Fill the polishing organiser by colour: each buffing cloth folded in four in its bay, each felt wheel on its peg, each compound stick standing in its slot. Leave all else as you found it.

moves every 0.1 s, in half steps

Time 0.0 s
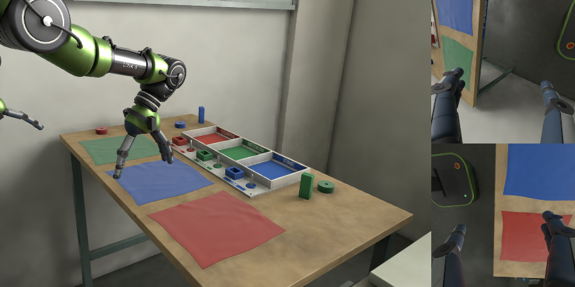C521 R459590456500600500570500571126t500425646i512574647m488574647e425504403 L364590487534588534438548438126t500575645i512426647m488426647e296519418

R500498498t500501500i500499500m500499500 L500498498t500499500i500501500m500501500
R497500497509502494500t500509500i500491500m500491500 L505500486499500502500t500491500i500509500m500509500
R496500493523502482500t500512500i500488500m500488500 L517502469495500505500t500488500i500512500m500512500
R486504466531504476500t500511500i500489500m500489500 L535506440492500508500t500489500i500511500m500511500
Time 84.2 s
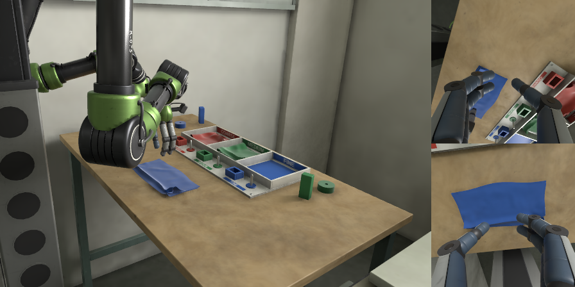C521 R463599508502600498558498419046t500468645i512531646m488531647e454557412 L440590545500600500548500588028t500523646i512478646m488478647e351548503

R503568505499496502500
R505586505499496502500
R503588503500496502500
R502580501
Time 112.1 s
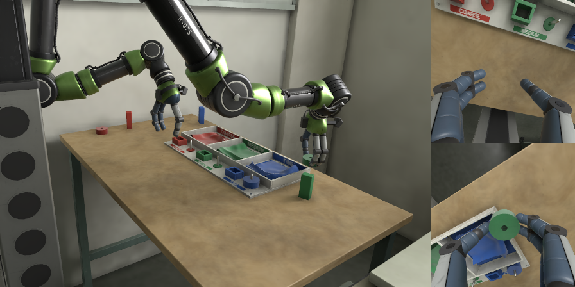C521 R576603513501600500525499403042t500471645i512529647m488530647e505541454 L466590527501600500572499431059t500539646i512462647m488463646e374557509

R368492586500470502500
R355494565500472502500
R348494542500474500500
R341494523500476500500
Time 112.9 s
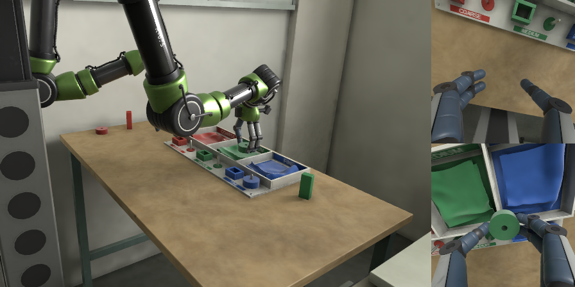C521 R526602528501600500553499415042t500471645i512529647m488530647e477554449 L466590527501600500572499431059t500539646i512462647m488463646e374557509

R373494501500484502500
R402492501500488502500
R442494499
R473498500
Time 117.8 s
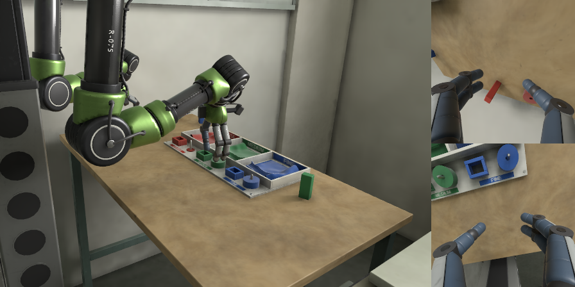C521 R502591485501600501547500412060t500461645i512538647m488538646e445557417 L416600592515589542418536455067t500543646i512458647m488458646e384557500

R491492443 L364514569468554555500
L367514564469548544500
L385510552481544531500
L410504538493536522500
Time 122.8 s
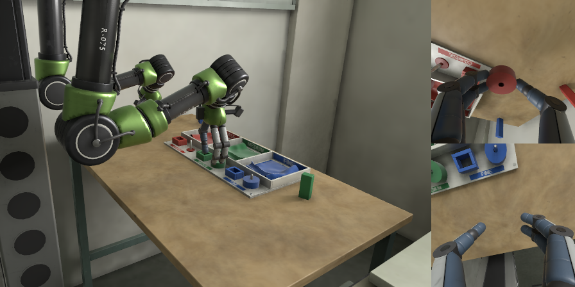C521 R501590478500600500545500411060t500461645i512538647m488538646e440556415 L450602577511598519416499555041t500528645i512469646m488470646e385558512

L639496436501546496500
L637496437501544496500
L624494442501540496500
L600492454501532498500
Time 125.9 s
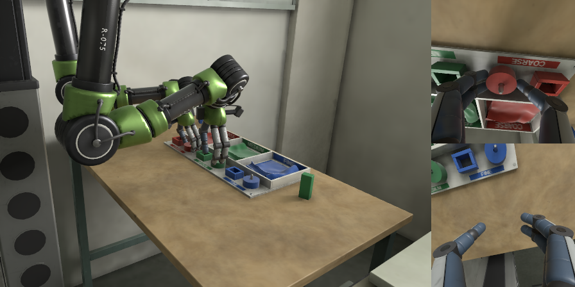C521 R501590478500600500545500411060t500461645i512538647m488538646e440556415 L482616563521597513441502581045t500530645i512467646m488468646e397558518

Lt500509500i500492500m500492500
Li500494500m500494500
Li500497500
hold
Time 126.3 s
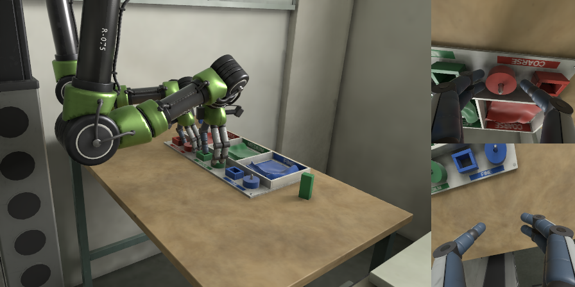C521 R501590478500600500545500411060t500461645i512538647m488538646e440556415 L482616563521597513441502581060t500539645i512461647m488462646e397558518

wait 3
L500496498
L500492498
L498474499
L498446499
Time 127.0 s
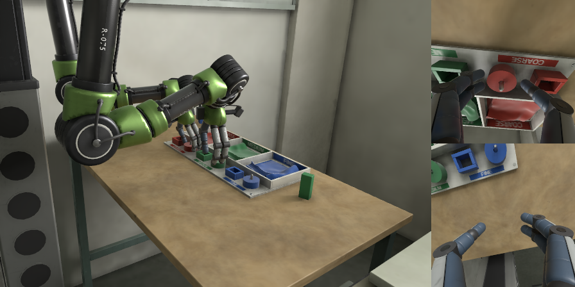C521 R501590478500600500545500411060t500461645i512538647m488538646e440556415 L482614563521597513441502581060t500539645i512461647m488462646e397558518

L489416507
L476396520500502502500
L450406542499508504500
L418438571498514509500
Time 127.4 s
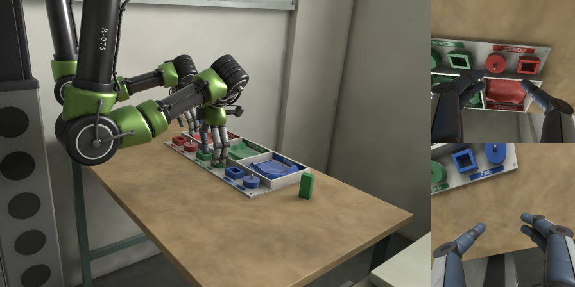C521 R501590478500600500545500411060t500461645i512538647m488538646e440556415 L477598567520597512443501582060t500539645i512461647m488461646e396559517

L394470591496518511500
L382488602497518513500
L378494603497520513500
L379494605499520513500
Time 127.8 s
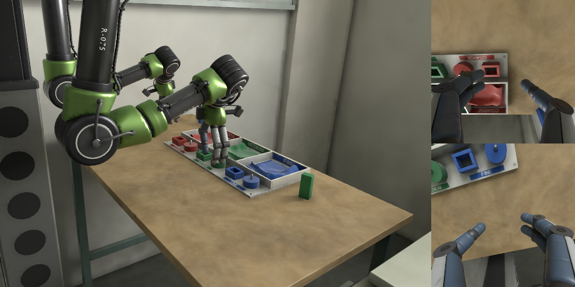C521 R501590478500600500545500411060t500461645i512538647m488538646e440556415 L457596584514599507453500588060t500539645i512461647m488461646e390559515

L378494603499520513500
L379494605499520513500
L379494605499520513500
L379494605496520511500
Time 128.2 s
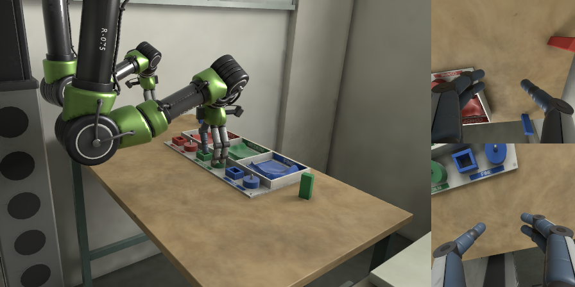C521 R501590478500600500545500411060t500461645i512538647m488538646e440556415 L439595600509600504462499593060t500539645i512461647m488461646e391559514

L379496605496520511500
L380496602496520511500
L392494593498518511500
L413494574498514509500
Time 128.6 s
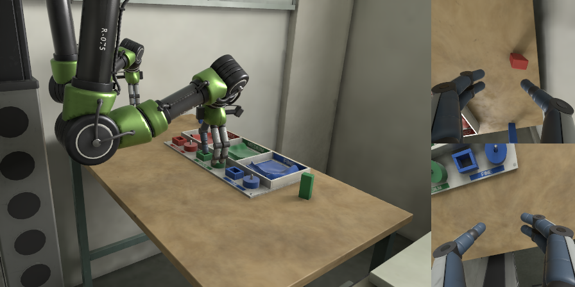C521 R501590478500600500545500411060t500461645i512538647m488538646e440556415 L420594617503600501473500596060t500539645i512461647m488461646e394558521

L440494551499510506500
L469498526
hold
hold
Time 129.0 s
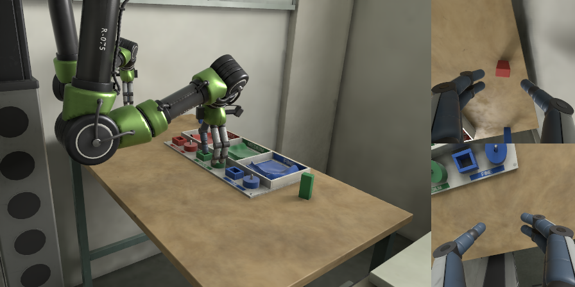C521 R501590478500600500545500411060t500461645i512538647m488538646e440556415 L412594624500600500478500597060t500539645i512461647m488461646e395558526

hold
L498516499t500496500i500504500m500504500
L498534499t500495500i500505500m500505500
L496558499i500505500
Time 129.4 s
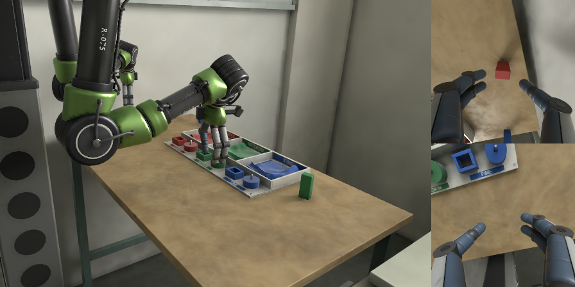C521 R501590478500600500545500411060t500461645i512538647m488538646e440556415 L412598624500600500478500597054t500536645i512464647m488465646e395558525

L498568499500502500500t500498500i500502500m500501500
L498564499t500494499i500505499m500505499
L500550498t500498500i500502500m500501500
L499530496t500495500i500505500m500505500
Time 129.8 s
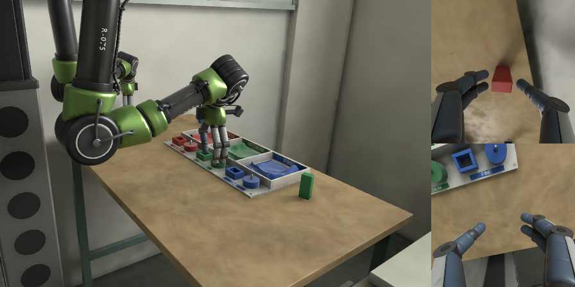C521 R501590478500600500545500411060t500461645i512538647m488538646e440556415 L412608624500600500478500598047t500532645i512468646m488468646e394558524

Lt500503501i500499501m500499501
hold
Li500498500
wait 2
Lt500495500i500505500m500505500
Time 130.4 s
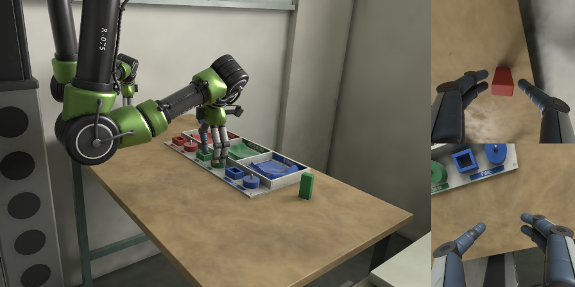C521 R501590478500600500545500411060t500461645i512538647m488538646e440556415 L412609624500600500479500598050t500534645i512467647m488467647e394558523

hold
Lt500495500i500505500m500505500
Lt500495500i500505500m500506500
Lt500495500i500505500m500505500
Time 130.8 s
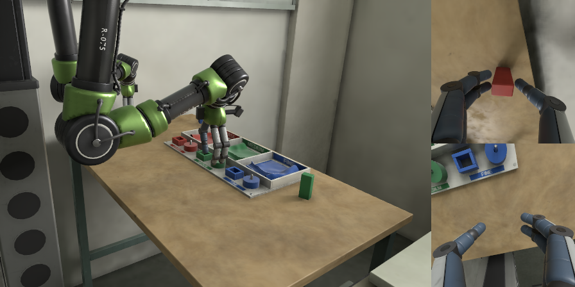C521 R501590478500600500545500411060t500461645i512538647m488538646e440556415 L412609624500600500479500598037t500528645i512473647m488474647e394558523

Lt500495500i500505500m500505500
Lt500495500i500505500m500506500
Lt500495500i500505500m500506500
Lt500499500i500505500m500501500
Lt500495498i500504498m500504498
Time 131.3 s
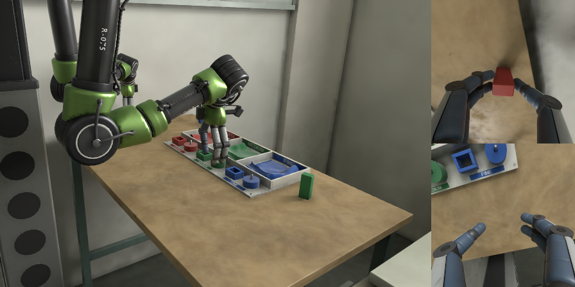C521 R501590478500600500545500411060t500461645i512538647m488538646e440556415 L412609624500600500479500598029t500524646i512478647m488478647e394558523

Lt500489496i500508497m500508497
Lt500484494i500511496m500512496
L498484500
L498460499m500512496
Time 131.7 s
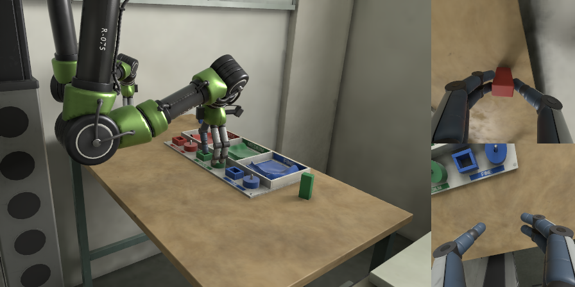C521 R501590478500600500545500411060t500461645i512538647m488538646e440556415 L412609624500600500479500598026t500522645i512478646m488478646e394558523

L510432489500496500500
L532414472500492500500t500491498i500508498m500509498
L564422448500486500500t500489497i500509497m500510497
L595450422500480500500t500488496i500510497m500511497
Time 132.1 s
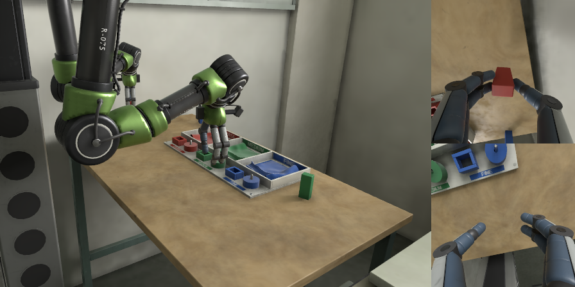C521 R501590478500600500545500411060t500461645i512538647m488538646e440556415 L416597621500600500475500597027t500522645i512478646m488478647e395558523

L615480405500474500500t500486495i500511496m500512496
L624494397500472500500
L626500396500472500500
L628500396498472500500i500511497
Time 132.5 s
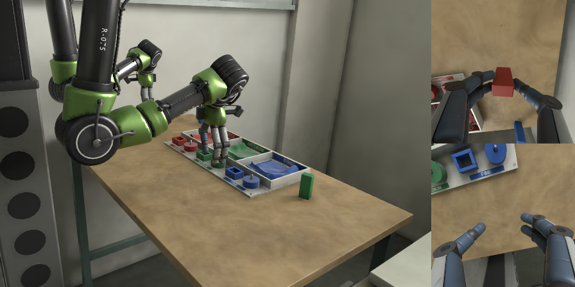C521 R501590478500600500545500411060t500461645i512538647m488538646e440556415 L436594604500600501460499592026t500522645i512478646m488479646e395559519

L626502396498472499500
L626502396498472499500
L612500408500474498500
L591496423498480500500
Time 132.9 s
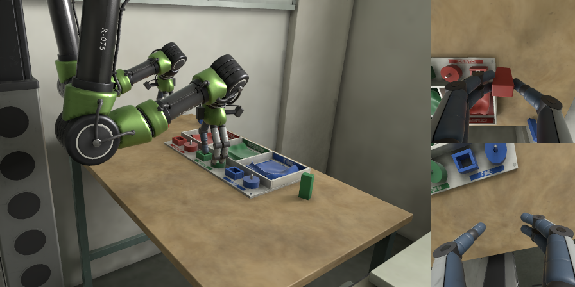C521 R501590478500600500545500411060t500461645i512538647m488538646e440556415 L457594587500600501446499584026t500522645i512478646m488479646e399558521

L562494448498486500500
L532498472
L514500489
hold
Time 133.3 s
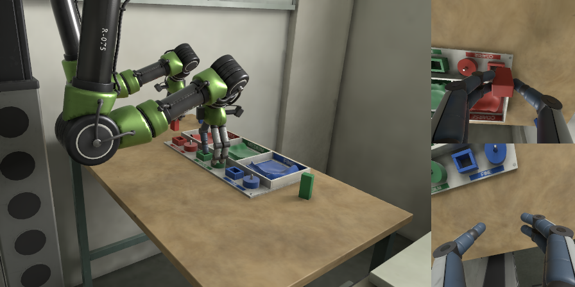C521 R501590478500600500545500411060t500461645i512538647m488538646e440556415 L465594580499600500441499581026t500522645i512478646m488479646e404558523

L500502498
L498500499500500498500
hold
hold
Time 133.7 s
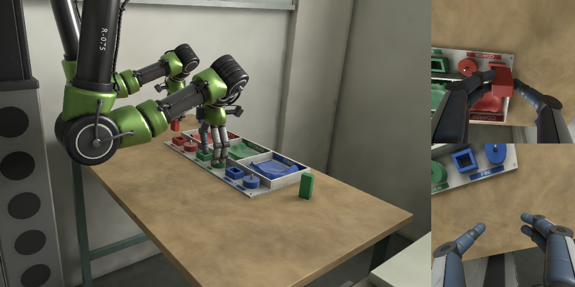C521 R501590478500600500545500411060t500461645i512538647m488538646e440556415 L466594580500600500441500581026t500522645i512478646m488479646e404558523

hold
L515502492500502498500
L528508487500506498500
L530518487
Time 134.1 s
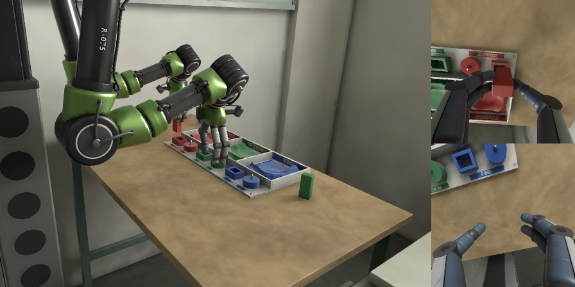C521 R501590478500600500545500411060t500461645i512538647m488538646e440556415 L468595579501600500442501581026t500522645i512478646m488479646e404558523

L518528490500504498500
L507534494
L499534496
L498532499
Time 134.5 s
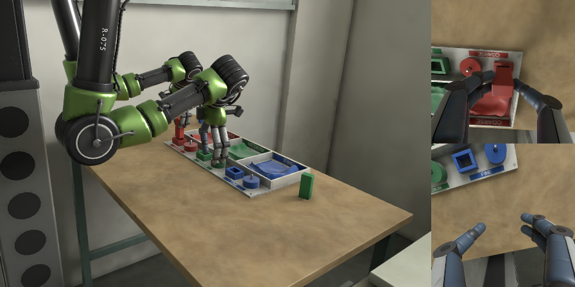C521 R501590478500600500545500411060t500461645i512538647m488538646e440556415 L470601578501600499443501582026t500522645i512478646m488479646e405558523

L498530499
L498530500
R500500498 L498528500
L498520499
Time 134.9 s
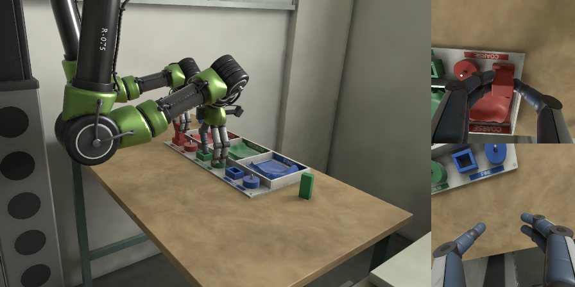C521 R501590478500600500545500411060t500461645i512538647m488538646e440556415 L470607578501600499443501582026t500522645i512478646m488479646e404558523

hold
hold
hold
L500500498t500490497i500509497m500509497
Lt500497499i500503499m500503499
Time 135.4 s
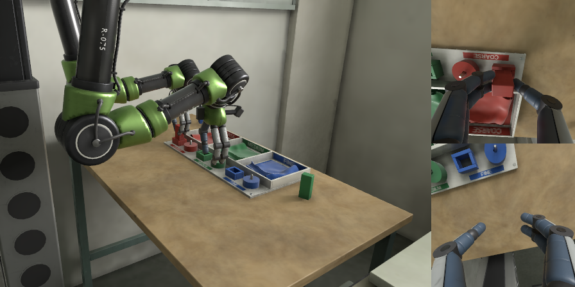C521 R501590478500600500545500411060t500461645i512538647m488538646e440556415 L470607578501600499443501582026t500522645i512478646m488478646e404558522

Lt500501500i500499500m500499500
L498498500t500502500i500498500m500498500
Lt500503500i500497500m500497500
Lt500504500i500496500m500496500
Lt500509500i500491500m500491500
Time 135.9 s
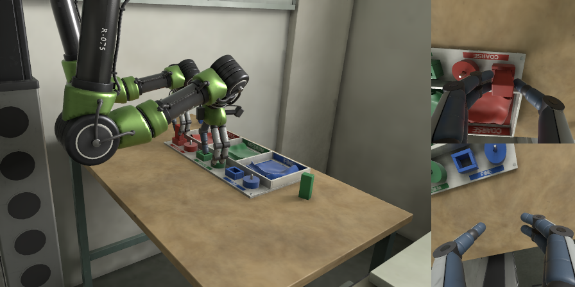C521 R501590478500600500545500411060t500461645i512538647m488538646e440556415 L470607578501600499443501582033t500526645i512475646m488475647e404558523

hold
Lt500506501
hold
hold
hold
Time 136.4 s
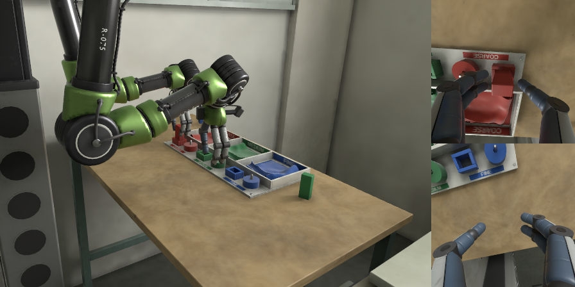C521 R501590478500600500545500411060t500461645i512538647m488538646e440556415 L470607578501600499443501582049t500534646i512467646m488467647e404558523

hold
L500496498
L500488498
L500464498
L499440502
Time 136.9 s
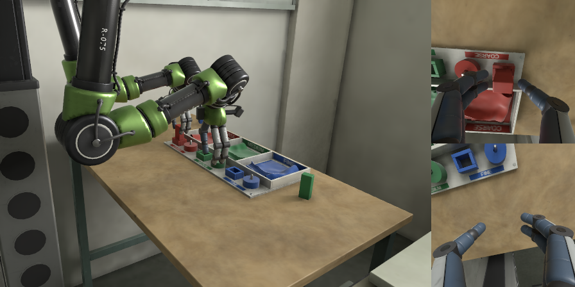C521 R501590478500600500545500411060t500461645i512538647m488538646e440556415 L470604578501600500443501582049t500534646i512467646m488467647e404558523

L504416524500504498500
L509410549501506496500
L519434588503512493500
L526470621504516493500
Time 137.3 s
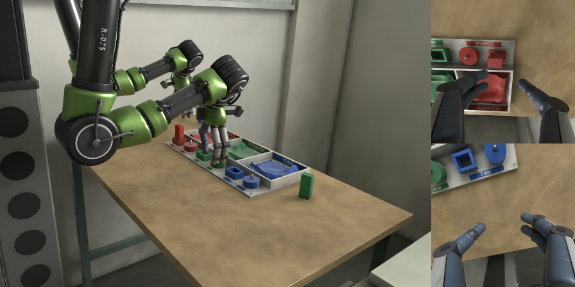C521 R501590478500600500545500411060t500461645i512538647m488538646e440556415 L472591588504600500447502585050t500534646i512467646m488467647e408557526

L531494643504518491500
L531504651505518488500
L531506651507518488500
L531508649507520488500
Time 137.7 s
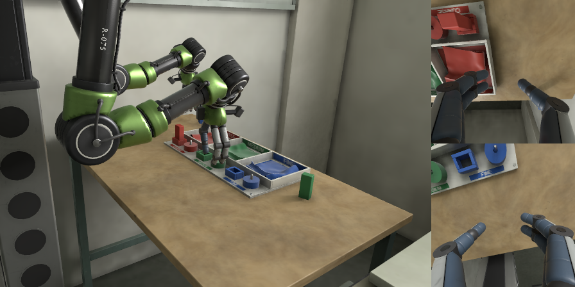C521 R501590478500600500545500411060t500461645i512538647m488538646e440556415 L479592614510600501457503590050t500534646i512467646m488467647e417553538

L531506649507520488500
L531506651510520489500
L531506649510518489500
L531506643510518489500
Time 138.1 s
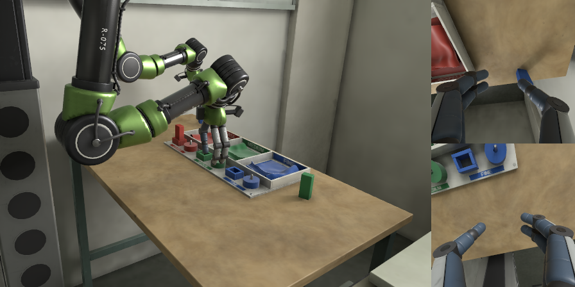C521 R501590478500600500545500411060t500461645i512538647m488538646e440556415 L484593639515599504467502595050t500534646i512467646m488467647e425545553

L526504617508514490500
L519500588506512492500
L512500551
L505500523
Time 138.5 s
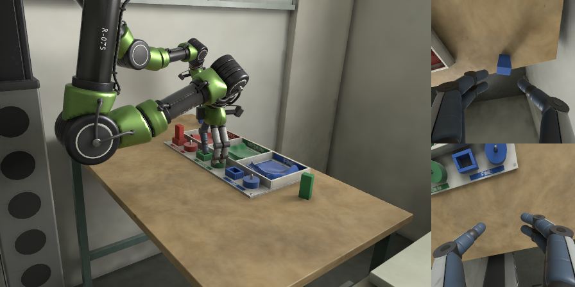C521 R501590478500600500545500411060t500461645i512538647m488538646e440556415 L488594654519598505474500596050t500534646i512467646m488467647e429536565

hold
hold
hold
L499500496
hold
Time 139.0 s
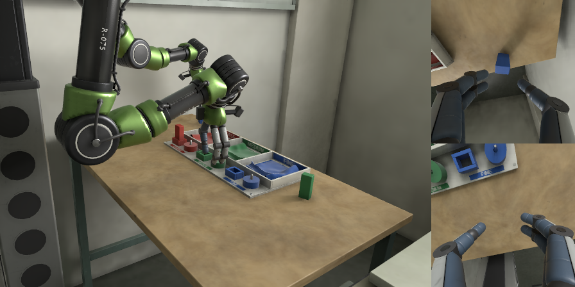C521 R501590478500600500545500411060t500461645i512538647m488538646e440556415 L488594655520598505474500597050t500534646i512467646m488467647e429536565

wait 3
L500496498
hold
hold
L499514496
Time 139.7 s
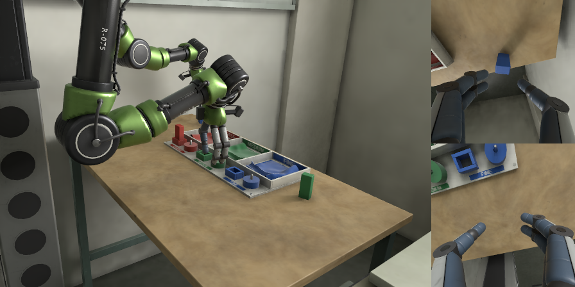C521 R501590478500600500545500411060t500461645i512538647m488538646e440556415 L488594654520598505474500596050t500534646i512467646m488467647e429536565

L499532496500502498500
L499556494
L499566496
L499562496
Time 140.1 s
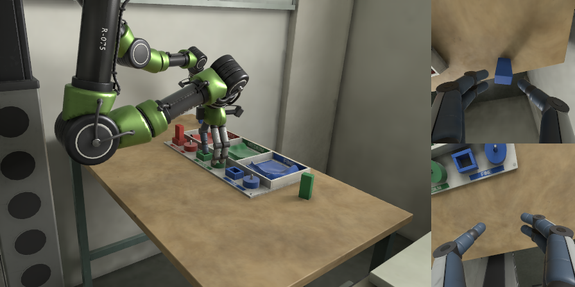C521 R501590478500600500545500411060t500461645i512538647m488538646e440556415 L488604654520598505475501597050t500534646i512467646m488467647e430536566

L500548498
L500528498
hold
hold
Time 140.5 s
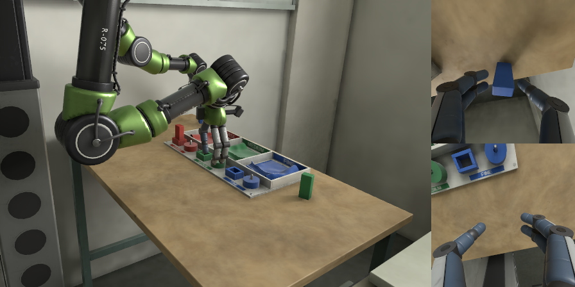C521 R501590478500600500545500411060t500461645i512538647m488538646e440556415 L488609654520598505475500597050t500534646i512467646m488467647e430534567

hold
Lt500495500i500504500m500504500
Li500505500m500505500
Lt500494500m500505500
Lt500494500i500505500m500505500
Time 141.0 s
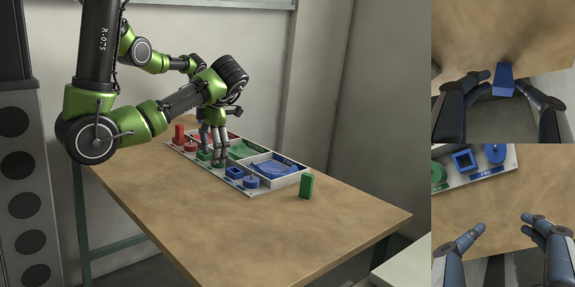C521 R501590478500600500545500411060t500461645i512538647m488538646e440556415 L488609654520598505475500597040t500529646i512471646m488472647e430534567

Lt500494500i500505500m500505500
Lt500494500i500505500m500505500
Lt500494500i500505500m500505500
Lt500494500i500505500m500505500
Lt500500499i500505500m500501500
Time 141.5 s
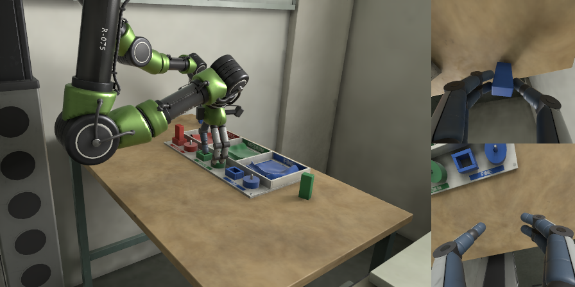C521 R501590478500600500545500411060t500461645i512538647m488538646e440556415 L488609654521598505475500597029t500523646i512477647m488476647e430535567

Lt500494498i500503499m500504499
Lt500488495i500507497m500509497
Lt500482493i500510496m500512496
L500494498t500484494
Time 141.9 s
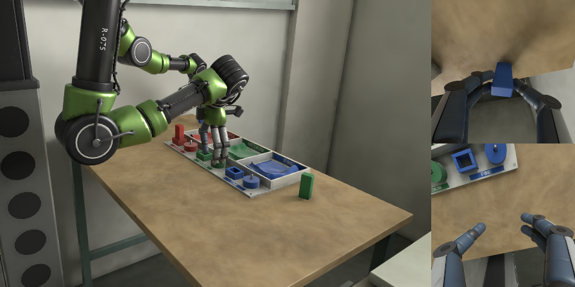C521 R501590478500600500545500411060t500461645i512538647m488538646e440556415 L488609654520598505475500597027t500522645i512477646m488477647e430535567

L500474498i500511497m500512496
L499448494500498500500i500512497m500513496
L503422477498486500500
L509412453492468502500
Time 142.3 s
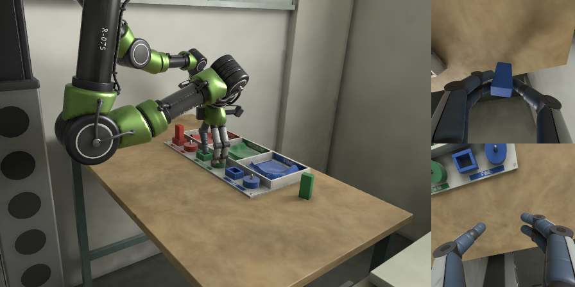C521 R501590478500600500545500411060t500461645i512538647m488538646e440556415 L488602653520598505472501596026t500521645i512477646m488477647e430536565

L520432417486442503500
L523462388481422507500
L529486370479408507500
L530494364479404509500
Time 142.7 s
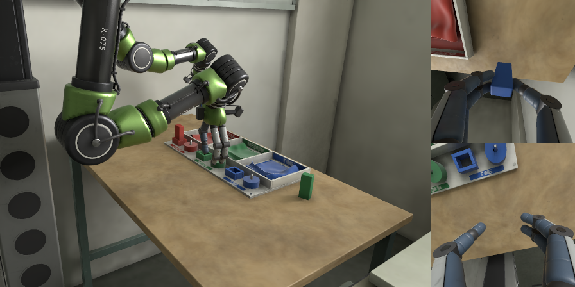C521 R501590478500600500545500411060t500461645i512538647m488538646e440556415 L492594637517599504438508578026t500521645i512477646m488477647e433538559

L530498364481402508500
L528498364486406503500
L524500367497420480500
L519500372510436456500
